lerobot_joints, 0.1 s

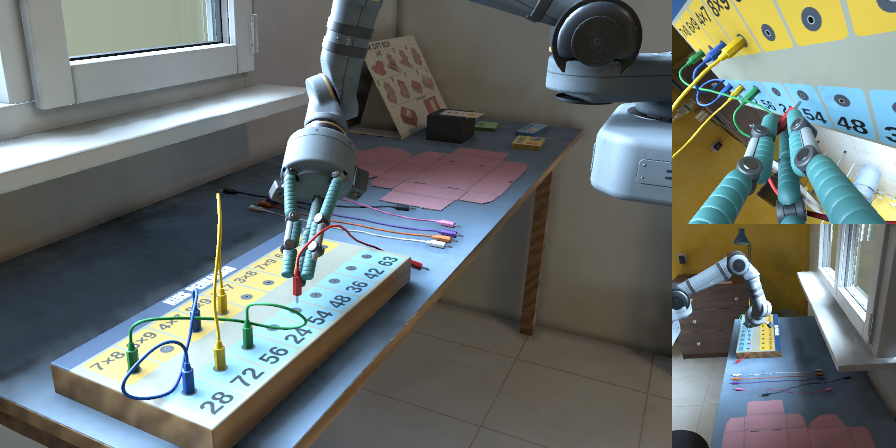R joints -37 24 58 107 56 65 89, 455 401 89, -26 75 -61, 22 -57 -79, 13. Torso joints 726. Camera 58 1030 430, 45 -82 -35, -88 -48 0
{"j1.pos": -37.4, "j2.pos": 24.0, "j3.pos": 58.2, "j4.pos": 106.9, "j5.pos": 55.9, "j6.pos": 65.0, "j7.pos": 89.2, "grip.pos": 10, "t1.pos": 725.7}

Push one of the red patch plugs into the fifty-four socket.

{"j1.pos": -37.0, "j2.pos": 23.7, "j3.pos": 58.8, "j4.pos": 105.8, "j5.pos": 55.5, "j6.pos": 65.2, "j7.pos": 89.6, "grip.pos": 0, "t1.pos": 725.7}
